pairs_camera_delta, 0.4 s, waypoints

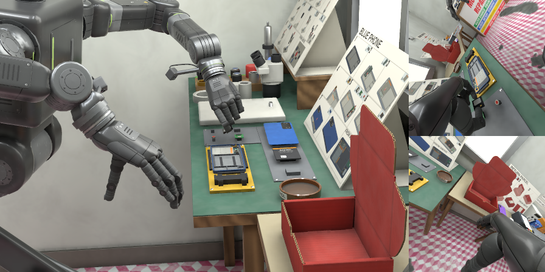R -104 100 1073, 5 94 34, 99 1 -16, 96, tips 15 -12 123, 21 106 124, 4 106 125, -13 107 122, -28 104 102. L 63 -14 1599, 35 87 33, -7 -33 94, 11, tips 17 -28 107, 18 -64 108, 6 -44 65, -10 -41 57, -22 -41 52. Base. Camera 1329, -5 -94 -35

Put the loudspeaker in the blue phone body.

R: position x=+1 y=+1 z=-1 rotation rx=+0.1 ry=+0.0 rz=+0.0 | L: position x=-18 y=+50 z=-132 rotation rx=-0.3 ry=-3.2 rz=+14.0 grip=-11 thumb thumb_x=+0 thumb_y=-3 thumb_z=-2 index index_x=+1 index_y=+5 index_z=-2 middle middle_x=+0 middle_y=+0 middle_z=+0 ring ring_x=+0 ring_y=+1 ring_z=+1 little little_x=+1 little_y=+1 little_z=+1 | base forward=+0 left=+0 turn_left=+0.0
